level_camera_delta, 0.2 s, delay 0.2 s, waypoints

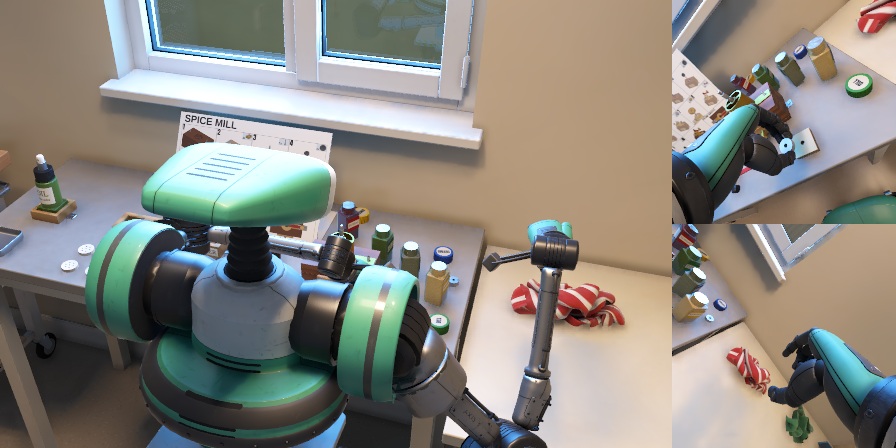R 398 813 1060, 32 89 32, 0 -34 94, 36, tips 15 12 124, 15 82 126, 6 44 74, -10 40 66, -21 39 60. L 43 974 1129, 1 100 0, -29 1 -96, 17, tips 16 -30 124, 24 -62 125, 6 -63 125, -10 -42 56, -22 -41 52. Base. Camera 1064, 0 57 83, 100 0 0

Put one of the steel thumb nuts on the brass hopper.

R499501500500500500501t500499500m500500500l500500500 L440450590500449501486t503477492i498510497m500511495r500499499l500500500 B500500500
